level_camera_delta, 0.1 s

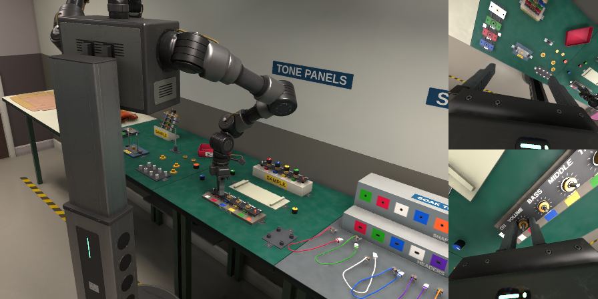R 7 733 1348, 0 100 0, 24 0 -97, 26. L -431 257 1892, 0 100 0, 88 0 -47, 110. Base. Camera 778, 1 38 93, 100 -3 0

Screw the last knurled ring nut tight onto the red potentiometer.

R500500499500549500476 L500500500 B500500500
